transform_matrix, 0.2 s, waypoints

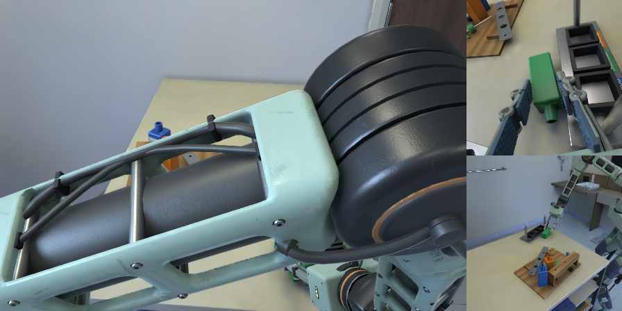R 529 -23 44, 36 75 -55, 90 -43 1, 39. Base. Camera 84 -286 623, 58 58 -57, 72 -70 2
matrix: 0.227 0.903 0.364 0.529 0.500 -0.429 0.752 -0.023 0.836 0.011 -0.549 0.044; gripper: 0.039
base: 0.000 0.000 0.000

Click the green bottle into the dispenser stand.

matrix: 0.320 0.902 0.290 0.529 0.642 -0.432 0.634 -0.024 0.697 -0.016 -0.717 0.087; gripper: 0.030
